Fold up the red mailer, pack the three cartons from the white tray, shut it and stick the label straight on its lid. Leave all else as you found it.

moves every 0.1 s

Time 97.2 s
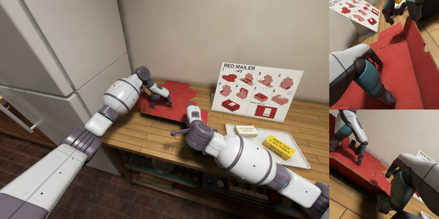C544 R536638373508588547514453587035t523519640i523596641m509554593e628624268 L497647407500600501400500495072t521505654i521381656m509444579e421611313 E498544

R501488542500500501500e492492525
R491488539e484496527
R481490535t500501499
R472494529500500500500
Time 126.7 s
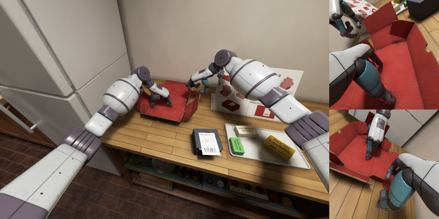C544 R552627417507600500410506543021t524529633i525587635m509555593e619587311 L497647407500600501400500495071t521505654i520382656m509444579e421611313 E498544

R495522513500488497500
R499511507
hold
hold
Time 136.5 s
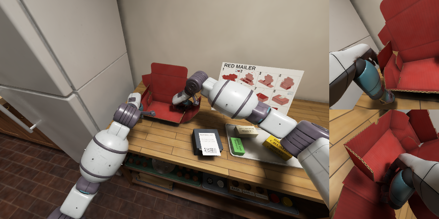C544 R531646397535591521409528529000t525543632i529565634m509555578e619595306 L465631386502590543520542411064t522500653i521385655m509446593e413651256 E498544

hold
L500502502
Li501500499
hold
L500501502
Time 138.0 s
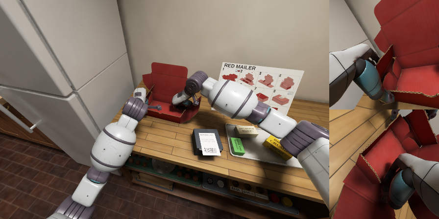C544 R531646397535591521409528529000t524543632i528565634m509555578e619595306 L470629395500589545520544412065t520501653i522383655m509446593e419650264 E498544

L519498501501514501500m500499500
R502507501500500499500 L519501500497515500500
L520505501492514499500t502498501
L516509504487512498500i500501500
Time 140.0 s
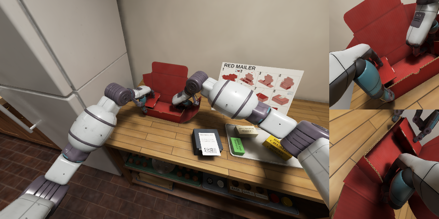C544 R531646397535591521409528529000t524543632i528565634m509555578e619595306 L477632396520596522457528414057t522495654i521388655m509446591e394633277 E498544

L488502501500520501500m500500496
L488503501500520500500t499488499i501514499m500500496
L489503501500521500500m500500496
L490503501500521501500t498493499i500509499m500500496
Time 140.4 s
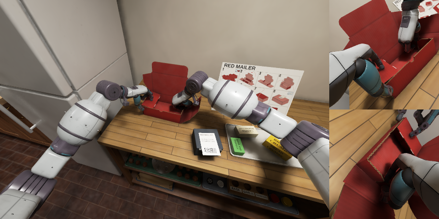C544 R531646397535591521409528529000t524543632i528565634m509555578e619595306 L473632395524596517435529430036t524481654i522402655m509447586e386626279 E498544

L489502502500521501500t498494499i500509499m500500497
L490503502500520501500t497498499i500504500m500500499
L491503503500519501500t497500499i500501500m500500505
L495503505500516501500t497506500i499494500m500500508
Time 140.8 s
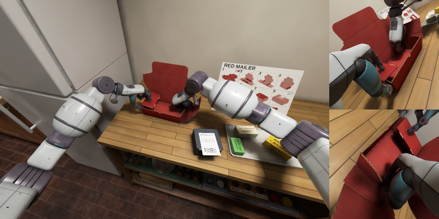C544 R531646397535591521409528529000t524543632i528565634m509555578e619595306 L470632395527596512418529451032t523478653i522404655m509447584e384621283 E498544

L498503507500512501500t499502500i500499500m500499508
L501503508501510501500t500504500i500496500m500499505
L502502509501510500500t500501500i500498500
L502502509501510500500
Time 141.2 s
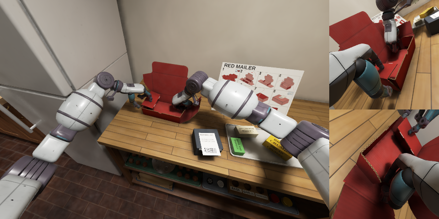C544 R531646397535591521409528529000t524543632i528565634m509555578e619595306 L470632397528595509411530465039t522483653i522401655m509446593e387618289 E498544

L502501509501510500500t500498500i499500500
L502502508501510500500i500501500
L502502508501509500500t500494500i501506500m500500498
L502501508502507501500t500490499i501510499m500501496
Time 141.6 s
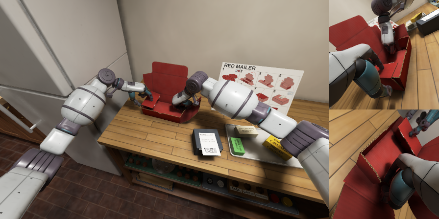C544 R531646397535591521409528529000t524543632i528565634m509555578e619595306 L470632400530595507407531478036t522480653i522402655m509446592e391616294 E498544

L502501508503505501500t500487499i501513499
L502502508503503501500t501487498i501514498m500500496
L501503508503501500500t500489498i501513498m500500496
L501503508504500501500t500493499i501512499m500500496
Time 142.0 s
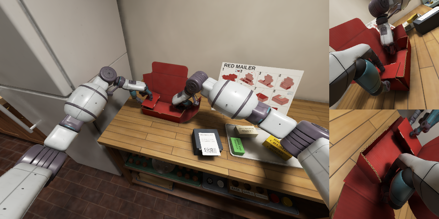C544 R531646397535591521409528529000t524543632i528565634m509555578e619595306 L472631403531595509406532485016t522466651i523412653m509446587e393615297 E498544

L501503508505500501500t500496500i500508500m500500496
L502504508504499502500t501495500i501508499m500500496
L503505508504496502500t500499500i500503499m500500496
L504506507503490504500t500498500i500504500m500499497
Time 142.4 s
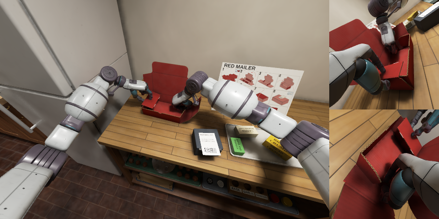C544 R531646397535591521409528529000t524543632i528565634m509555578e619595306 L472631405530594516406532486012t522465652i523418653m509446582e394615297 E498544

L505507505502484505500t500499500i500501500
L506508504501481507500t500500501i500500501m500499500
L507509504501480507500i500499500m500500502
L508512505500482509500t500499500i499498501m500500504
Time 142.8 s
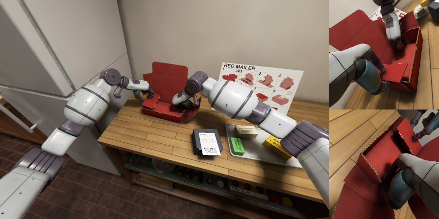C544 R531646397535591521409528529000t524544632i528565634m509555578e619595307 L474630407518596523410526466017t521469653i524417654m509445581e391617294 E498544

L508516506498485510500t501498500m500500505
R501508501 L508520509494489514500i499498501m500500505
L507526511490493516500m500500504
L504528511491496514500t503489498i499502500
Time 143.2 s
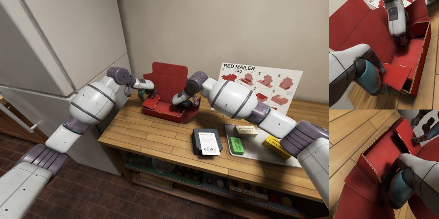C544 R531646398535591522409528529000t523544633i528565634m509555578e618595308 L476631409502598520413511452023t518476654i524420653m509446587e394614299 E498544

Lt504480496i500505500m500500499
Lt504477496i500505501m500500496
Lt505476496i500505501
L496529506496503505500t506475495i501506500m500500496
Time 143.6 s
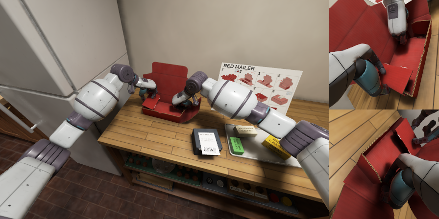C544 R531646398535591521409528529000t523544633i528565634m509555578e618595308 L477631409498598518413507452022t517477654i524422651m509445585e396613302 E498544

L496530506495509506500t506475495i501507499m500500496
L496530506495513507500
L495531505495514507500i501507500m500499497
L497525504496515507500
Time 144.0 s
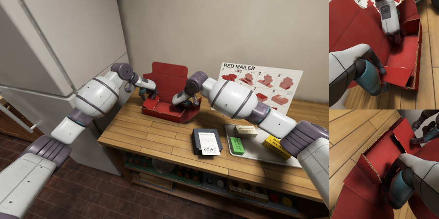C544 R531646398535591521409528529000t523544633i528565634m509555578e618595307 L477632410497598517405503467014t519469653i524424651m509445580e397610304 E498544

L497526503495515507500
L497526503495515506500t502489498i500501501
L496527503495515506500t501494499i499496502m500500502
L496527503495515506500t501495499m500501504
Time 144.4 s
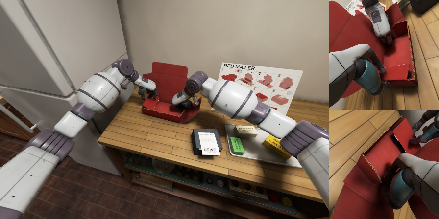C544 R531646398535591521409528529000t523544633i528565634m509555578e618595307 L476633410497599517401499489014t521468653i524422652m509444579e399606308 E498544

L496526503495515506500m500501505
L496524504496515506500m500501504
L496523503496515506500m500500503
L496522503497511506500m500500502
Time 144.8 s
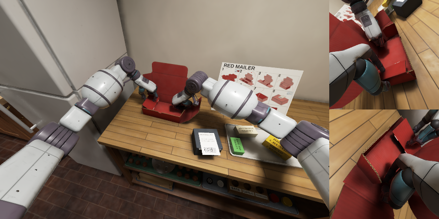C544 R531646397535591521409528529000t523544633i528565634m509555578e618595307 L476634410497599515401496511017t522467652i522413654m509446585e404602313 E498544

hold
L495519502
hold
hold
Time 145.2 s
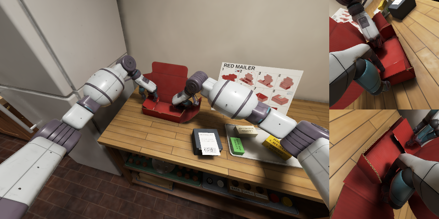C544 R531646397535591521409528529000t523544633i528565634m509555578e618595307 L476635410497599514401495516018t522467652i522412654m509446586e405601314 E498544

L494515502497500499500
L493511502496500494500
L494510502497500495500m500500501
Rt503515494i503487493 L496509502
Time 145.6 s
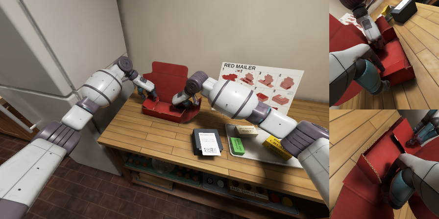C544 R531646397535591521409528529000t523544632i528565634m509555578e619595306 L476635409506599510401504516016t522465652i522411655m509446586e405602312 E498544

hold
hold
hold
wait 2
L496509502497499496500
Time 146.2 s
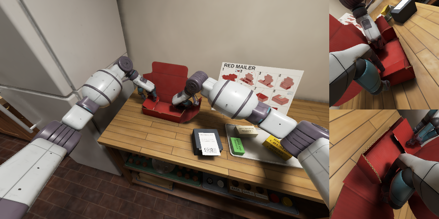C544 R531646397535591521409528529000t524544633i528565634m509555578e619595306 L476635409505599511401503516016t522465652i522411655m509446587e405602313 E498544

L494511502496499491500
L493512502495500488500m500500501
L494511502495500488500t500499500
L494511503495500488500i501509499
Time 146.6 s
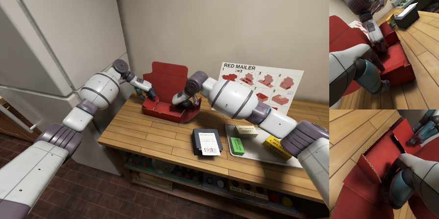C544 R531646397535591521409528529000t524544633i528565634m509555578e619595306 L475636409520598505403519516015t522464652i522410655m509446587e407604312 E498544

L495511502495500488500e503505498
hold
L496508501498500497500
L497507501
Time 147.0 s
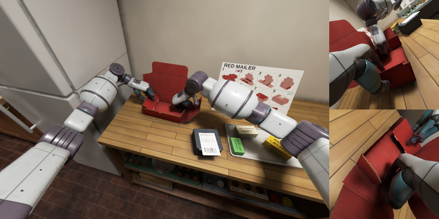C544 R531646397535591521409528529000t524544633i528565634m509555578e619595306 L475637409532595501406531515016t521464652i522410655m509446588e408605311 E498544

hold
hold
hold
hold
L500500501496497508500i501505499
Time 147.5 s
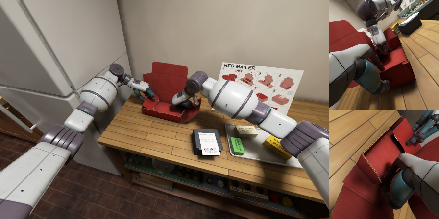C544 R531646397535591521409528529000t524544633i528565634m509555578e619595306 L475637409532595500406532515016t521464652i522410655m509446588e408605311 E498544

L502494500493495514500i500501500
L502493498494492513500t500501500i500499500
L499496497497491507500i500499500
L496500495499489503500
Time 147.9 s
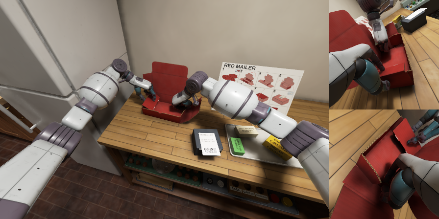C544 R531646397535591521409528529000t524544633i528565634m509555578e619595306 L475634408518598496402518503018t521465652i522407655m509446588e406603312 E498544

L496500496499489501500
L497501496500489501500t500504500i500498500
L497501496500490501500i500499500
L497501496500489501500t500508501i499497500m500500501
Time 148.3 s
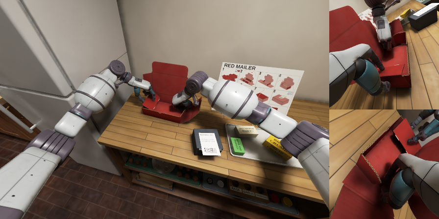C544 R531646397535591521409528529000t524544633i528565634m509555578e619595306 L473634406517599499402516488023t521469652i521405655m509446588e400607307 E498544

L497501496500489500500t500505501i500500499m500500502
L497501496500489500500t500508501i500497499m500500503
L497501496500490501500t500505500i500500499m500500503
L497501496499490501500t500507500i500497500m500500503
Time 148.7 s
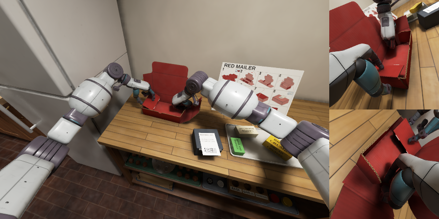C544 R531646397535591521409528529000t524544633i528565634m509555578e619595306 L472633404515599501405515473033t521477653i521401654m509446591e395610302 E498544

L499501496499491500500
L498502495499492500500t500507500i500496500
L498502495500492500500t500503500i500498500
L498502494500492500500t501505500i501496500
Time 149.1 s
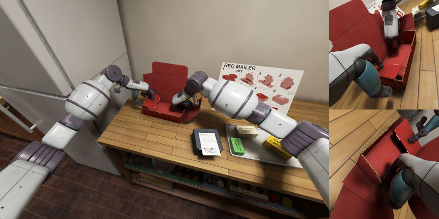C544 R531646397535591521409528529000t524544633i528565634m509555578e619595306 L472633402515599503409515462042t521483653i521396654m509446592e392612298 E498544

L499502494499492500500e489503490
L498502495499492500500t500506500i501495500
L498501495499492501500t499503500i500498500
L498502495500492500500t500505500i500495500
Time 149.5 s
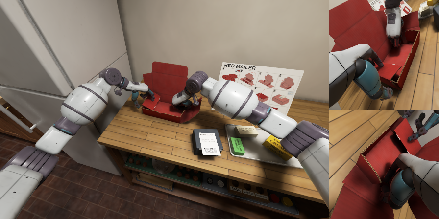C544 R531646397535591521409528529000t524544633i528565634m509555578e619595306 L471633399514599503413514452049t521488653i522390654m509446592e388613294 E498544

L498501495500492500500t500503500i500498500
L498502495499492500500t500506500i500495500
L500501494499492500500t500503500i500498500
L502502495499488500500t500505500i500496500
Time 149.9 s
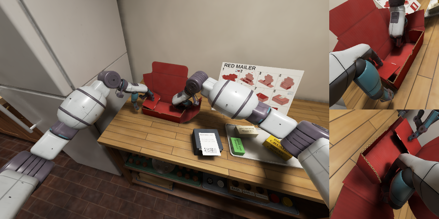C544 R531646397535591521409528529000t524544633i528565634m509555578e619595306 L470633396514599504420514442057t521493653i522385654m509446592e385615290 E498544

L505502495499484500500
L507501495499481499500t500504500
L508502495499480499500t500501500i499500501
L509502495500480499500i499501501
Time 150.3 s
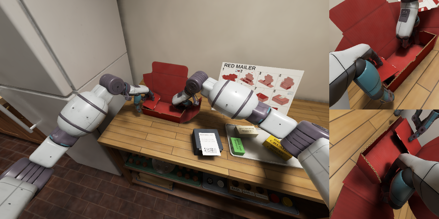C544 R531646397535591521409528529000t524544633i528565634m509555578e619595306 L472633394514599506435514425062t521497653i522382654m509446592e384619286 E498544

L509502496500480499500t500499500i499503500
L509502497499480499500i500503500
L509502499499480499500i500504500
L510502505499484499500t500498500i500502500
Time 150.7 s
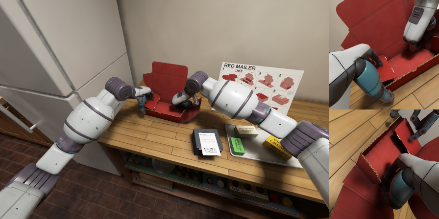C544 R531646397535591521409528529000t524544633i528565634m509555578e619595306 L476633393514599510462515409060t521496653i522385655m509446592e389624283 E498544

L509503511499488500500t500494501i500506501m500500499
L509503517498493501500t500488500i500510501m500501496
L508504519498496501500t500488500i500512501
L505503515t501490500i500506500m500500496
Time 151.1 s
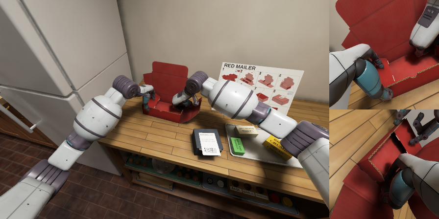C544 R531646397535591521409528529000t524544633i528565634m509555578e619595306 L479633398513599509470513406048t520489653i522395656m509447589e395625287 E498544

Lt502497500i500498500m500500496
Rt504515493 L501503503500500501500t503499500i500496499m500500496
Lt502500500i499494499m500500496
Lt502501500i499494499m500499497
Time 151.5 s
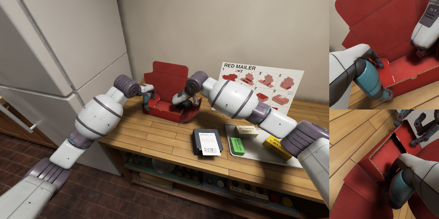C544 R531646397535591521409528530000t524544632i528565634m509555578e619595306 L480633399512599509470513405052t520491653i522392655m509446584e396625288 E498544

L502504502497499503500t501501500i499495500m500499500
L502508504492498507500t501501500i499496500m500500503
L502510505489495511500t501497500i500501500m500500504
L500510505488492514500t501497500m500500504
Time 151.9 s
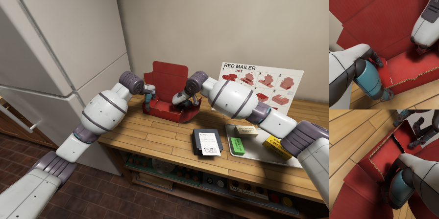C544 R531646397535591521409528530000t524544632i528565634m509555578e619595306 L480635400502600500474500403055t521493653i522388655m509446586e400623293 E498544

L499507504491493512500m500500504
L499504503
Lm500500502
L499502501500499501500i499500500
